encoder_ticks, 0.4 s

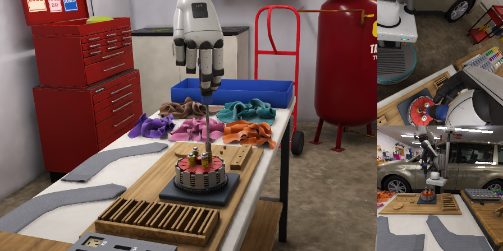R joints -10 27 60 -31 128 -170, 615 124 304, 24 -22 -94, -68 65 -33, 36, tips 21 38 177, 34 95 178, 9 95 178, -14 57 94, -31 55 84. Torso joints 453. Base. Camera 11 933 506, 61 -74 -30, -78 -63 -4
1930,2360,2733,1696,3504,115,36,21,38,177,34,95,178,9,95,178,-14,57,94,-31,55,84,453,0,0,2048

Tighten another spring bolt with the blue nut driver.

1929,2362,2730,1693,3508,117,25,21,44,177,34,88,178,9,90,178,-14,57,93,-30,55,84,453,0,0,2048
